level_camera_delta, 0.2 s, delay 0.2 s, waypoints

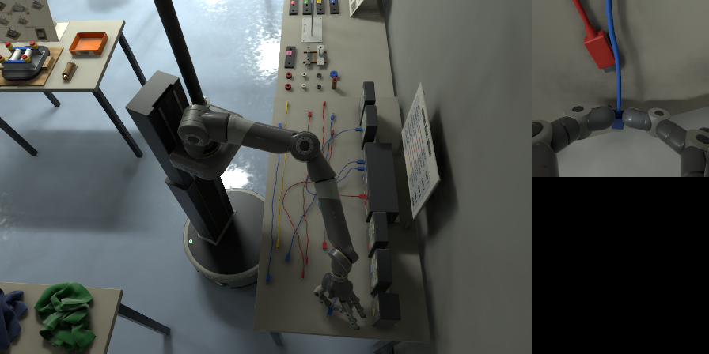R 130 1482 288, -11 89 -44, 87 -12 -47, 7, tips 0 -18 159, 30 110 169, 0 12 160, -30 106 171. Base. Camera 1507, -7 86 51, 100 8 0

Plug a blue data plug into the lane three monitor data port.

R500475499500499500493t500509494i500494503m500487493r500499501 B500500500
